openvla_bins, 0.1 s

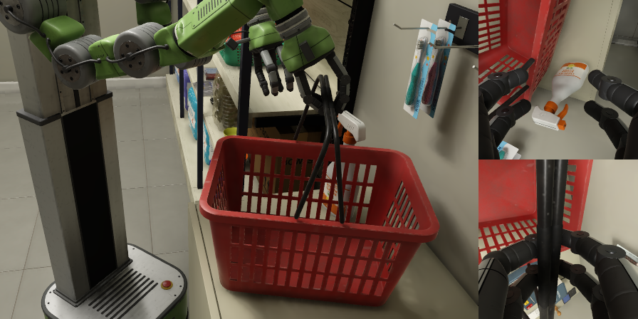R 177 -101 832, 51 81 28, 86 -44 -26, 0, tips 18 -8 147, 18 3 147, -18 2 146, -18 -9 148. L 88 -167 1058, 26 95 18, -19 -13 97, 59, tips 18 37 147, 18 -38 146, -18 -38 147, -18 37 147. Camera 1604, 5 -86 -52

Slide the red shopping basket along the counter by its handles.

131 128 127 132 129 129 0 128 127 128 128 128 128 128 129 128 128 128 128 128 128 128 128 128 128 120 128 128 128 128 128 128 128 128 128 128 128 128
